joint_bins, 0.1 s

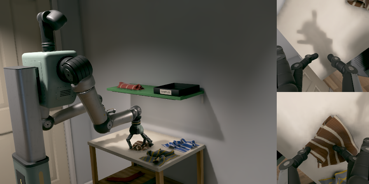R joints 21 -8 -16 70 -5 -92 52, 558 -59 19, -1 1 -100, 88 -48 -2, 60, tips 0 -44 144, 23 103 129, 0 35 146, -23 97 134. L joints -1 4 -10 111 0 -89 51, 519 189 103, 34 0 -94, -71 -65 -26, 25, tips 0 22 145, 23 -103 129, 0 -20 147, -23 -103 129. Torso joints 847. Base. Camera -614 -1416 701, 66 73 -18, 74 -67 -6

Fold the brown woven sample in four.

129 128 127 127 128 128 128 29 128 134 126 128 126 130 128 119 124 128 125 130 128 128 128 128 128 128 128 49 128 128 128 128 128 128 128 128 128 128 128 128 128 128 128 128
